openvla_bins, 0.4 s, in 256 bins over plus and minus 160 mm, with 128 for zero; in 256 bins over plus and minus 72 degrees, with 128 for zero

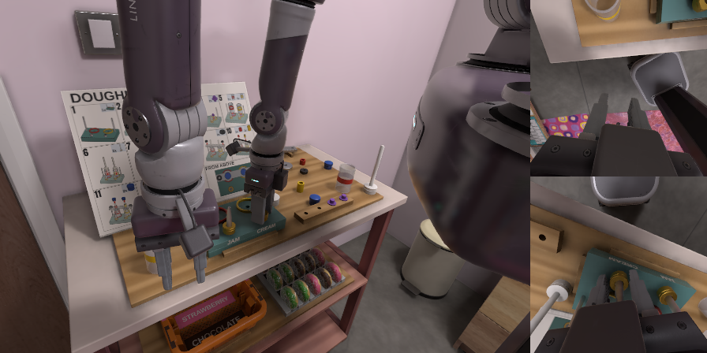R -7 82 616, -7 87 48, -41 42 -81, 33. L -114 136 383, -7 87 49, 95 -10 30, 33. Base. Camera 438, 7 -87 -49

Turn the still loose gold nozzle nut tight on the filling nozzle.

128 128 127 129 127 128 1 128 128 128 128 128 128 89 128 128 128
